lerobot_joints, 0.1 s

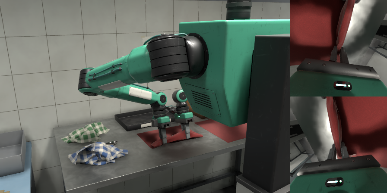R joints 64 32 -98 105 80 -79 -11, 411 -97 24, -31 2 -95, 95 -9 -31, 16. L joints 73 20 -109 98 88 -73 -17, 426 35 24, -30 3 -95, -95 9 30, 11. Torso joints 781. Base. Camera -508 642 567, 85 -46 -27, -48 -87 -3
{"right_j1.pos": 63.5, "right_j2.pos": 32.1, "right_j3.pos": -97.8, "right_j4.pos": 104.7, "right_j5.pos": 80.2, "right_j6.pos": -78.8, "right_j7.pos": -11.1, "right_grip.pos": 15, "left_j1.pos": 73.3, "left_j2.pos": 19.8, "left_j3.pos": -109.1, "left_j4.pos": 97.7, "left_j5.pos": 87.6, "left_j6.pos": -72.8, "left_j7.pos": -16.9, "left_grip.pos": 10, "t1.pos": 781.2, "forward.pos": 0.0, "left.pos": 0.0, "turn_left.pos": 0.0}

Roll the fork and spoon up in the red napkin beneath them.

{"right_j1.pos": 63.6, "right_j2.pos": 31.0, "right_j3.pos": -96.8, "right_j4.pos": 99.5, "right_j5.pos": 89.1, "right_j6.pos": -80.9, "right_j7.pos": -16.4, "right_grip.pos": 12, "left_j1.pos": 72.2, "left_j2.pos": 18.1, "left_j3.pos": -107.5, "left_j4.pos": 91.7, "left_j5.pos": 95.8, "left_j6.pos": -77.4, "left_j7.pos": -23.4, "left_grip.pos": 8, "t1.pos": 781.2, "forward.pos": 0.0, "left.pos": 0.0, "turn_left.pos": 0.0}
